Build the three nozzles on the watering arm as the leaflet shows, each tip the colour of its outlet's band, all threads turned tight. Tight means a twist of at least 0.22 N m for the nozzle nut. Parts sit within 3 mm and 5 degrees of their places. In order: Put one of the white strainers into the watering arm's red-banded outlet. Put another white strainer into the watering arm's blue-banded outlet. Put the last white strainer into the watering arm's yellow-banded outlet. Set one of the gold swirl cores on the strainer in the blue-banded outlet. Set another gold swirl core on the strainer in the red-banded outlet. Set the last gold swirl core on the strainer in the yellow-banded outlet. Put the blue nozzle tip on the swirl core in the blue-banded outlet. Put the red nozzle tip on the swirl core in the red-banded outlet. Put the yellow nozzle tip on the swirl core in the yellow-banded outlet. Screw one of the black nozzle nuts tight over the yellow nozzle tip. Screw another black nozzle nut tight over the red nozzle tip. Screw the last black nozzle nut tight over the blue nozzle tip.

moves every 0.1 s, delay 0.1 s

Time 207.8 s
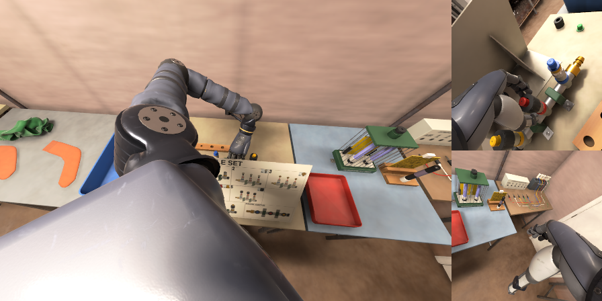C558 R638543221500600500583500556096t515488623i521606624m504606625r487607622l472604602e581502135 L511650342500600500548500588033t515477625i524429626m506430626r490460565l479462558e459563363 E557558

Lt503467488i498516495m499515494r500500497l500499498
L500501500500501500500t505458481i497521493m499520491l501500497
Li497521493r500500497l501499497
L499500499500507500500i497522493m500520492r500500497
L499500499500519500500r500500497l500500498e513500502
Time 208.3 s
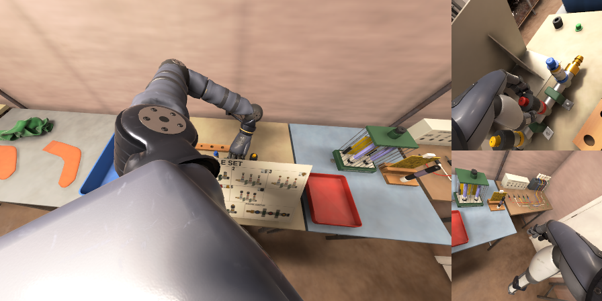C558 R638543221500600500583500556096t515488623i521606624m504606625r487607622l472604602e581502135 L511650342500600500550500587027t515474624i524431625m506432625r490460562l479461556e460564363 E557558

L499501500500523500500r500500497l500500498
L499501500500518500500
L498501501500513500500t499459481m499518492r500499497l500499498
L498501502500511500500
L498501502500511500500t495459481i497523492m500516492
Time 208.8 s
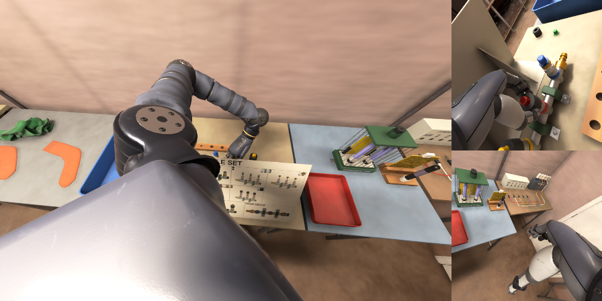C557 R638544221500600500583500556096t515488623i521606624m504606625r487607622l472604602e580502136 L511650342500600500573500568026t523474624i524431625m506434625r490460558l479460553e465564364 E557558

L498501502501511500500r499499499l500499499
L498501502501511501500
L498501502500511501500t493460481r500499499
L498501502500511500500
L498500502500511500500
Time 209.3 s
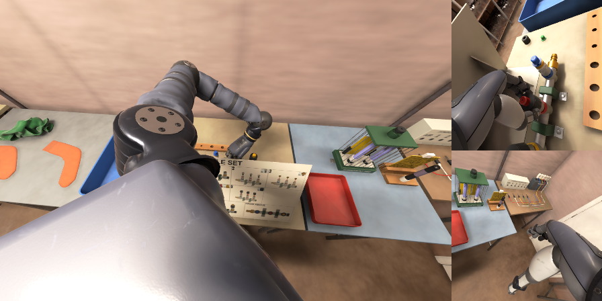C557 R638544221500600500583500556096t515488623i521606624m504606625r487607622l472604602e581502136 L511650342500600500584500554026t523473624i524431625m505434624r490458556l478458551e467565364 E557558

L498500502501511500500t491460481r499499499
L498501502501512500500
L498501502500512500500
L499500503500512500500t490460481m501516493
L499500503501510500500
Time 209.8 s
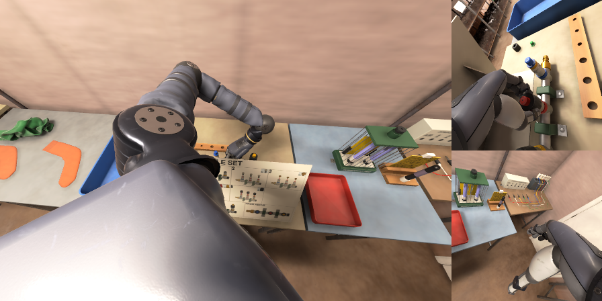C557 R638543221500600500583500556096t515488623i521606624m504606625r487607622l472604602e581502136 L511650341500600500593500538026t523474624i524431625m505435624r490457556l478458551e469566364 E557558

L499500503501506500500t488460481i497523492
hold
hold
Lt493478493i499512497m501508497
Lt501500500i501500500m500501500
Lt500502500i500499500m500499500
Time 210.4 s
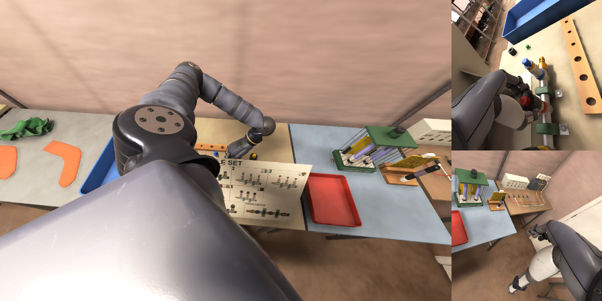C557 R638543221500600500583500556096t515488623i521606624m504606625r487607622l472604602e581502136 L511650341500600500595500531027t523474624i523430625m505434625r489457556l478458551e470566364 E557558

Lt499502500i500498500m500497500
Lt499503500i500497500m500496500
Lt497508500i500493500m500492500r500501502l500501502
Lt495508500m501490500r500502506l500501503
Lt494505500i500497500m501493500r500501504
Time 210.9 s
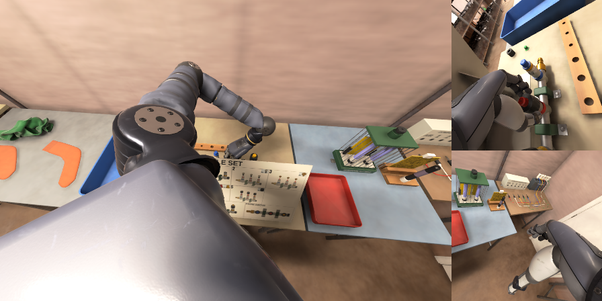C558 R638543221500600500583500556096t515488623i521606624m504606625r487607622l472604602e581502135 L511650342500600500596500529041t522481624i524424626m505427625r490458557l478459552e471566364 E557558

Lt495502500m501498500l501501505
Lt497500500r501502503
Lr501502504l501501504
hold
L500493500r500500502
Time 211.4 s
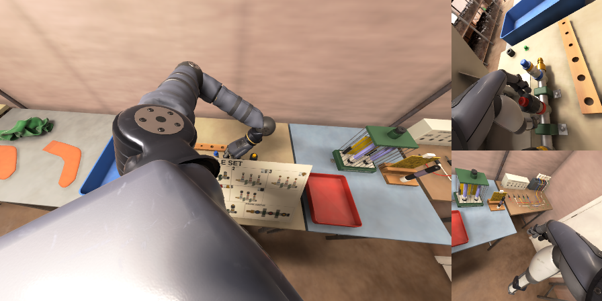C558 R638543221500600500583500556096t515488623i521606624m504606625r487607622l472604602e581502135 L511650342500600500596500529047t516484624i524422626m506422625r491461564l479461558e471566364 E557558

L499482500t499500500l500500501
L493475501500497500500r500499501
L482475502500492500500
L470480505500487500500r500499501
L460489507500484500500
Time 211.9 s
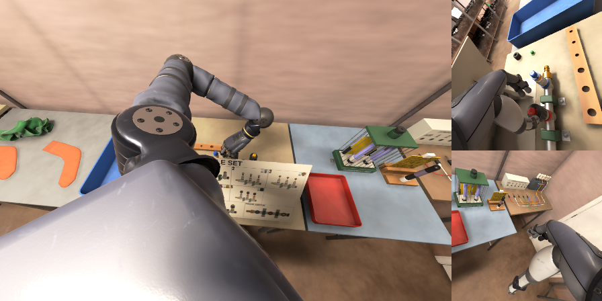C558 R638543221500600500583500556096t515488623i521606624m504606625r487607622l472604602e581502135 L504639343500600500592499539047t515484624i524422626m506423625r491460565l479461560e459559364 E557558

L455496508500482500500
L454497508499481500500
L454498505499481500500
L454501500500482501500
L456506493500482501500
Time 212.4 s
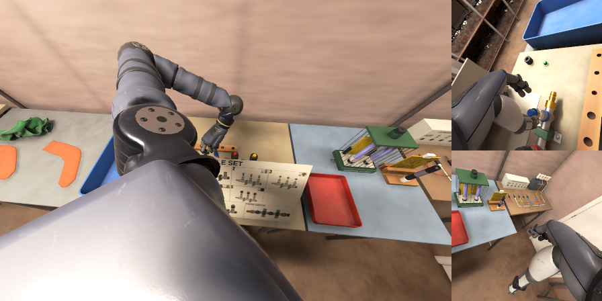C558 R638543221500600500583500556096t515488623i521606624m504606625r487607622l472604602e581502135 L482638346501600500575500566047t515484624i524422626m506423625r491460566l479461560e439551359 E557558

L459510486500481500500
L461512481500481500500
L463514477500482500500
L465516474500482500500e480486485
L466516473500481500500e483489485
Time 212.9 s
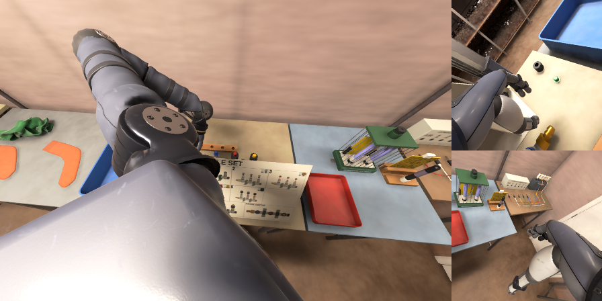C558 R638543221500600500583500556096t515488623i521606624m504606625r487607622l472604602e581502135 L461644336500600501549500587047t515484624i524422626m506423625r491460566l479461560e423541350 E557558

L467515472500481500500e485489486
L467514470499482500500
L470513469499482500500
L471513468500481500500
L472514467500481500500
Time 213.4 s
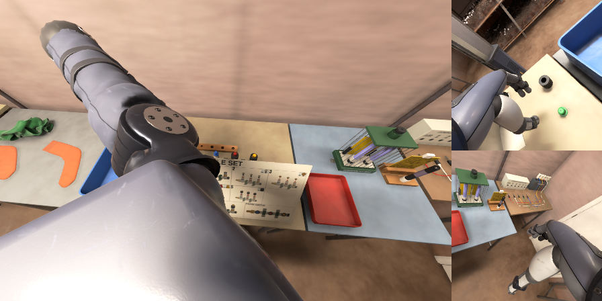C558 R638544221500600500583500556096t515488623i521606624m504606625r487607622l472604602e581502135 L444652320500600500515500599047t515484624i524422626m506423625r491460566l479461560e416535343 E557558

L473516467500482499500e504501503
L479518473500484499500e510508510
L486519483500488500500e512513513
L493515493500492500500e510514510
L497507498e504507504
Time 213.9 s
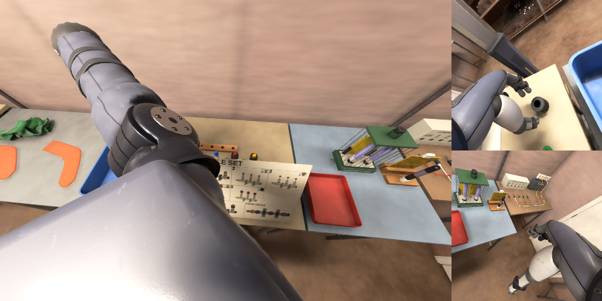C558 R638543221500600500583500556096t515488623i521606624m504606625r487607622l472604602e581502135 L432662306500600500486500599047t515484624i524422626m506423625r491460566l479461560e420538347 E557558

hold
hold
hold
L501507498
L502514497
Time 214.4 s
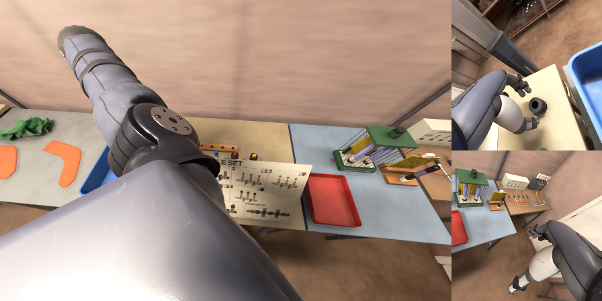C557 R638543221500600500583500556096t515488623i521606624m504606625r487607622l472604602e581502136 L432663306500600500485500599047t515484624i524422626m506423625r491460566l479461560e421539348 E557558

L502517497
L501517498
L500513498
L500509499
hold
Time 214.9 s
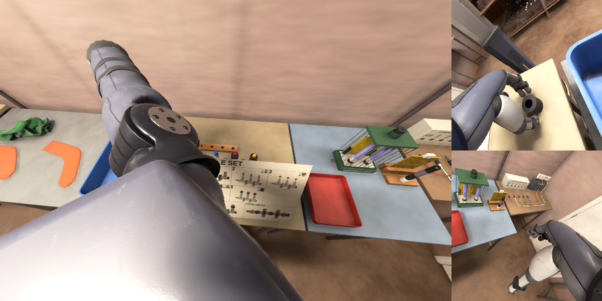C558 R638543221500600500583500556096t515488623i521606624m504606625r487607622l472604602e581502135 L433670305500600500485500599047t515484624i524422626m506423625r491460566l479461560e426547352 E557558

hold
hold
Lt500495500i500506500m500505500
hold
Li500506500m500505500
Lt500496500i500506500m500504500
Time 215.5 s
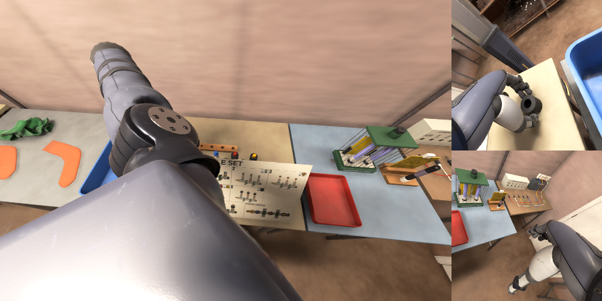C558 R638543221500600500583500556096t515488623i521606624m504606625r487607622l472604602e581502135 L433671305500600500485500599038t515480624i524428626m506427625r491460566l479461560e427548352 E557558

Li500506500m500504500
Lt500496500i500506500m500504500
Lt500501500i500501499m500504500
Lm500504500
Lm500505500
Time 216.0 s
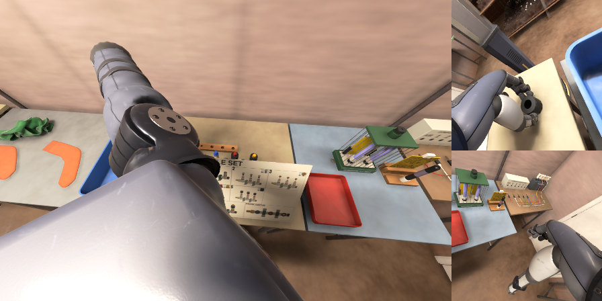C558 R638543221500600500583500556096t515488623i521606624m504606625r487607622l472604602e581502135 L433671305500600500485500599032t515479625i524432626m506433625r491460566l479461560e427548352 E557558

Lt501494499i500503500m500501500
Lt501487498i499506500m500502499r499500498l500500498
Lt501482496i499508498m500504497r500500497
L500498500t501486497i499507498r500500497l501500497
L500495500t501488498m500505498r500500497
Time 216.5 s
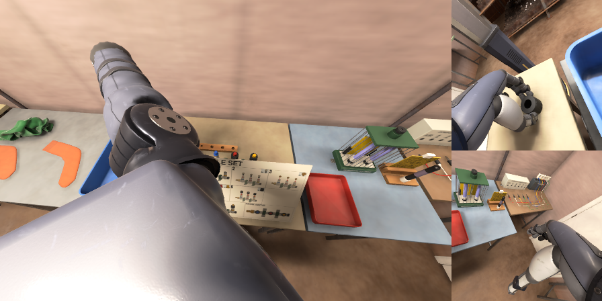C558 R638543221500600500583500556096t515488623i521606624m504606625r487607622l472604602e581502135 L432671305500600500485500599029t515477624i524433625m506433625r490460564l479461558e427548352 E557558

L501489501500499500500r500500497l501499498
Re500500500 L504480503r500500497l500500498e487479491
L513475511500496500500e487473489
L525475522500491500500r500500497l500500498
L535479531500487500500t501486497i499508498l500499498
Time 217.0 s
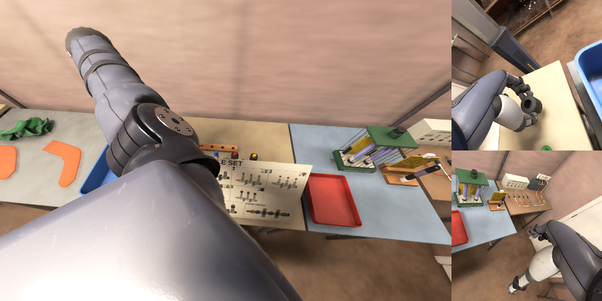C558 R638543221500600500583500556096t515488623i521606624m504606625r487607622l472604602e581502135 L437662308500600500480500598029t515477624i524433625m506434625r490460560l479461555e422539349 E557558

L539481535500485500500t501485497m500506498r500499498l500499498
L540482536500485500500t501483496i498509498m500507498l500499498
L539480536500486500500r499499499
L538478536500486499500r499499499l500499499
L536476535500485499500t502485497
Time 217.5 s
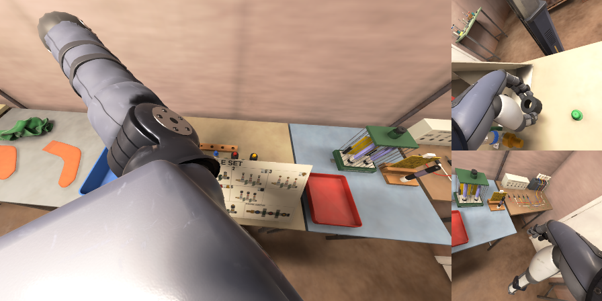C558 R638543221500600500583500556096t515488623i521606624m504606625r487607622l472604602e581502135 L457651327500600500455500590029t514477624i523433626m506433625r490459557l478459551e418532344 E557558

L537474533500485500500t502484496i499510497r500499499
L539473529500486500500r500498499
L541473522501486499500t501486497i499508498m500506498
L542473513501486499500t501488497i499507498m500505498
L537479506500488500500
